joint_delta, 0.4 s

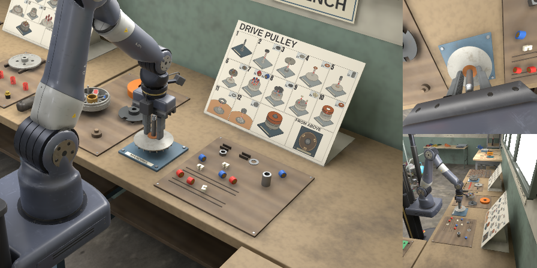R joints 1 26 108 0 47 -6, 413 -12 60, -1 0 -100, 8 -100 0, 33. Torso joints 447. Base. Camera -681 -969 1000, 68 49 -54, 61 -79 5

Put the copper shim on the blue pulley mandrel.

R502503497504505495512 B500500500
